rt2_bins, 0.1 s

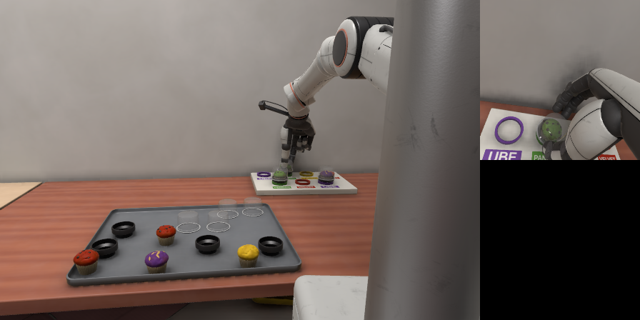R 948 108 874, 9 11 -99, 96 -28 6, 55, tips 22 28 177, 34 104 178, 9 103 179, -14 59 84, -31 58 75. Base. Camera -215 249 1143, 97 2 -22, 3 -100 0

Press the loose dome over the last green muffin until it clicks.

0 128 128 128 128 128 128 153 128 128 128 128 128 128 128 128 128 128 128 129 128 127 130 128 128 128
